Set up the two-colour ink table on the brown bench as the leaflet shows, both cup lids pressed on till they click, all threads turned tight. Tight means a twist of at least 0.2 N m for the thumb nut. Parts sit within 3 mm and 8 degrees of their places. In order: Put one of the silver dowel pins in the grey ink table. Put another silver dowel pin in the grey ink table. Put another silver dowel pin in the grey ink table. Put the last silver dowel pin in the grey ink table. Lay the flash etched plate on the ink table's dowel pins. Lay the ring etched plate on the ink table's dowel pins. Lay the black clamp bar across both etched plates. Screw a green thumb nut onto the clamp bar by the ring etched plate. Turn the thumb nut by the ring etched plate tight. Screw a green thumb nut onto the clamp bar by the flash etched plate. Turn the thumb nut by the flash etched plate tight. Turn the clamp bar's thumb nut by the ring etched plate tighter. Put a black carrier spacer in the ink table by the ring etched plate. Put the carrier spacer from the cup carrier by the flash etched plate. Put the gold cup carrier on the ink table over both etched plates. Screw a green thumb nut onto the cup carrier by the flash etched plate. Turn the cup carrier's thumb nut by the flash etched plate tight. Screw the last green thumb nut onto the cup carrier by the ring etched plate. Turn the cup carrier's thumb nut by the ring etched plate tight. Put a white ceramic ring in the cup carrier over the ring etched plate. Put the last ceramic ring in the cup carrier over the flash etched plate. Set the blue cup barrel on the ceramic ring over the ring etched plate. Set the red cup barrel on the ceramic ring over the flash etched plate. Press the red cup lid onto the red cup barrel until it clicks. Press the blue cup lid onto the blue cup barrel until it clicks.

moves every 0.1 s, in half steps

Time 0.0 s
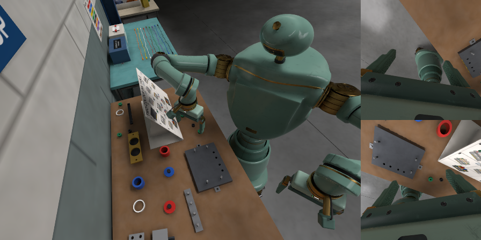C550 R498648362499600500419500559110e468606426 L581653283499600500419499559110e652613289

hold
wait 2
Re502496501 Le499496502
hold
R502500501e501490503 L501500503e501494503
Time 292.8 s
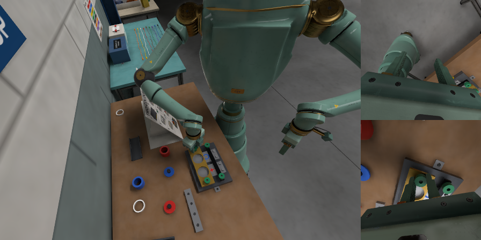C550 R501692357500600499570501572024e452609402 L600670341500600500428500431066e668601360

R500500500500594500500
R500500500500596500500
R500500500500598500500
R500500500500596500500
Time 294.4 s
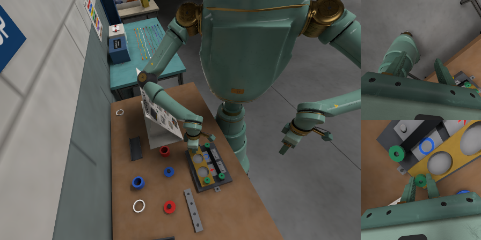C550 R501692357500600499480499402024e453615406 L600670341500600500428500431066e668601360

R500500500500552500500
R500500500500554500500
R500500500500554500500
R500500500500554500500
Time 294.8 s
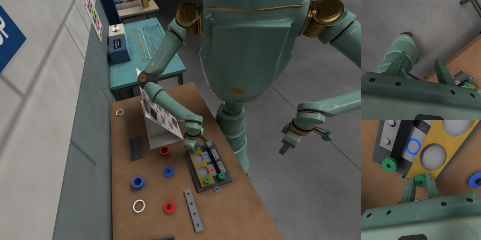C550 R501692357500600499443499418024e453616407 L600670341500600500428500431066e668601360

R500500500500554500500
R500500500500554500500
R500500500500554500500
R500500500500552500500
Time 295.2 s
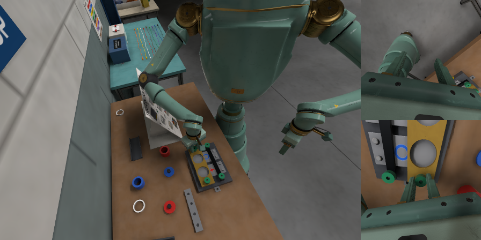C550 R501692357500600499415499447024e454616407 L600670341500600500428500431066e668601360

R500500500500498500500
hold
hold
hold
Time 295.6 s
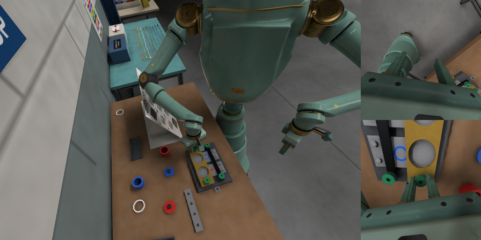C550 R501692357500600499415499447024e454616407 L600670341500600500428500431066e668601360

hold
R500500500500498500513
hold
hold
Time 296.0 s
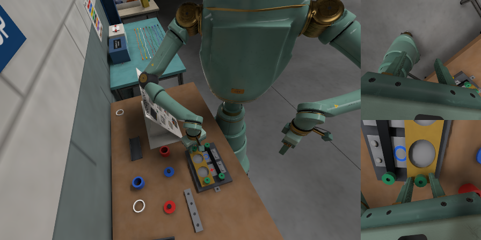C550 R501692356500600499416499446037e454616407 L600670341500600500428500431066e668601360

hold
hold
R499482502500502500500
R497460501500504500500
R482440499498512499500
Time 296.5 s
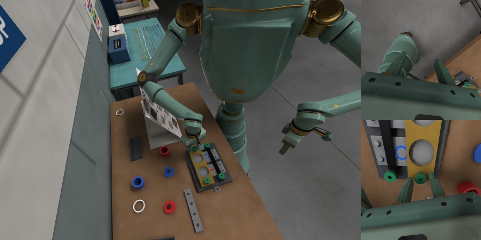C550 R501689357500600499415499447037e452615407 L600670341500600500428500431066e668601360

R467426498498522499500
R446424498498528499500
R431430496498528499500
R421436495498530499500
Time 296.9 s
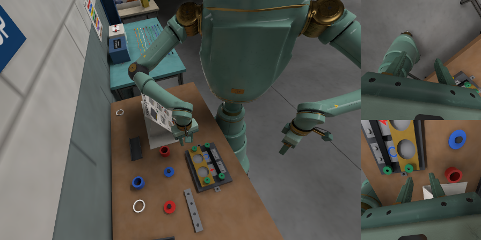C550 R490672356500600497407499464037e443605412 L600670341500600500428500431066e668601360

R413444495498530499500
R409448495498530499500
R409454495498530499500
R407456494498530499500
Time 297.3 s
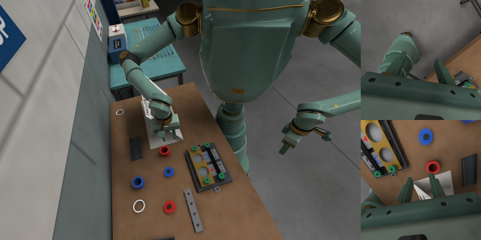C550 R471660355501600495401500486037e435596420 L600670341500600500428500431066e668601360

R404456495497532501500
R406460496497530501500
R404462499497530501500
R402466507497530501500
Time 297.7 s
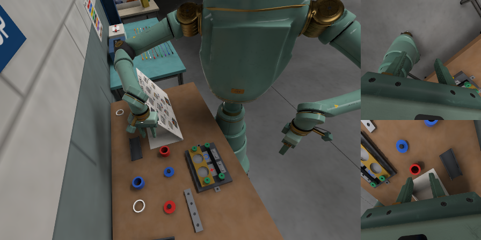C550 R449651354499600493400500510037e431588427 L600670341500600500428500431066e668601360

R403472517497530501500
R406482530497530501500
R409492543497530501500
R414504555497530501500
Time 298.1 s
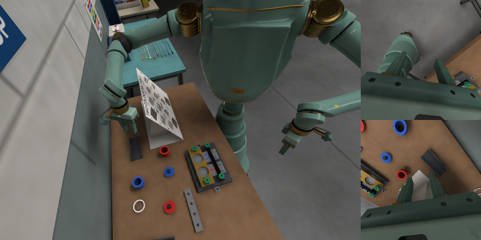C550 R431647359498600491404501529037e428583437 L600670341500600500428500431066e668601360

R423514565496530503500
R434526573496530503500
R442532580497530501500
R450536582499530502500
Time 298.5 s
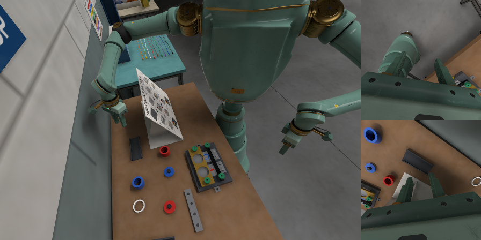C550 R413653376495599489415501553037e427577450 L600670341500600500428500431066e668601360

R453540584498530503500
R456542583496530503500
R455542585497530501500
R455540585499530502500
